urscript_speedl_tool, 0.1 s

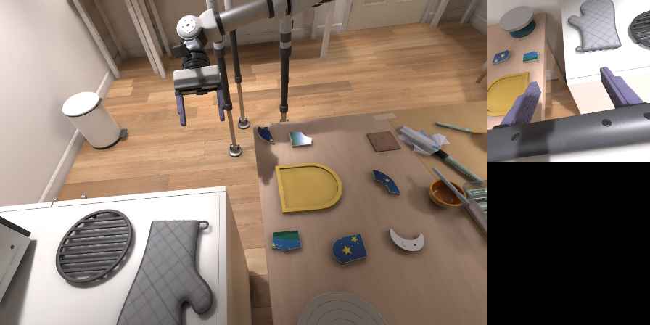R -140 402 464, 8 54 -84, -100 -1 -10, 85. Base. Camera 603, -7 78 62, 100 9 0

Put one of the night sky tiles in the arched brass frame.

speedl(in_tool([0.028, -0.113, 0.206, -0.08, 0.01, 0.06]), a=5)
rq_move(58)
set_base([0.000, 0.000, 0.00])
